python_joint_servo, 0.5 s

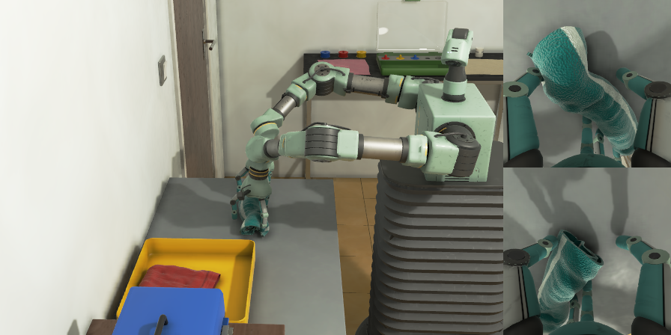R joints 100 14 -122 72 -96 71 34, 619 -93 826, 13 1 -99, -99 -1 -13, 97, tips 0 -57 147, 48 28 147, -49 28 147. L joints 100 10 -123 70 -95 71 37, 617 70 825, 13 1 -99, 99 2 13, 101, tips 0 57 147, 54 -32 146, -49 -28 147. Torso joints 300. Base. Camera 446 1838 1891, 9 -89 -45, -100 -8 -2
right.servo_j([1.742, 0.236, -2.135, 1.256, -1.684, 1.235, 0.595])
right.gripper.move(0.097)
right.move_thumb(0.000, -0.057, 0.147)
right.move_index(0.048, 0.028, 0.147)
right.move_middle(-0.049, 0.028, 0.147)
left.servo_j([1.744, 0.170, -2.151, 1.219, -1.663, 1.245, 0.644])
left.gripper.move(0.101)
left.move_thumb(0.000, 0.057, 0.147)
left.move_index(0.054, -0.032, 0.146)
left.move_middle(-0.049, -0.028, 0.147)
torso.move(0.300)
base.move(0.000, 0.000, 0.000)

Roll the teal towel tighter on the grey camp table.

right.servo_j([1.738, 0.222, -2.128, 1.209, -1.638, 1.288, 0.515])
right.move_thumb(0.000, -0.056, 0.147)
right.move_index(0.049, 0.028, 0.147)
right.move_middle(-0.049, 0.029, 0.147)
left.servo_j([1.735, 0.160, -2.139, 1.160, -1.610, 1.305, 0.551])
left.gripper.move(0.097)
left.move_index(0.049, -0.028, 0.147)
left.move_middle(-0.049, -0.029, 0.147)
